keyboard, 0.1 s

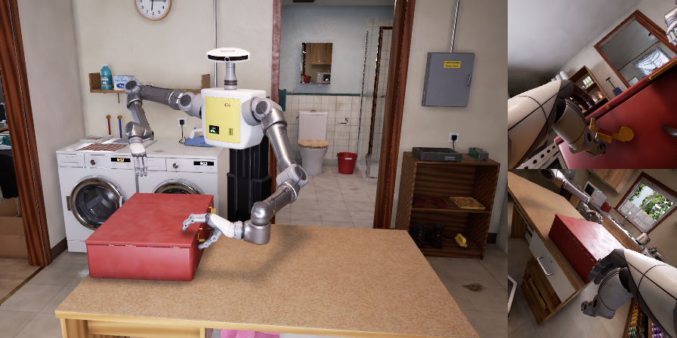R -537 541 1878, 5 99 -13, 36 -14 -92, 44, tips 14 21 134, 25 81 135, 6 81 135, -11 82 132. L -202 601 1293, -82 57 4, 57 82 -3, 75, tips 11 -5 134, 25 -97 135, 6 -97 135, -12 -97 132. Base. Camera 729, 0 27 96, 100 -1 0

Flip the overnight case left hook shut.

L> d1 r2 w1
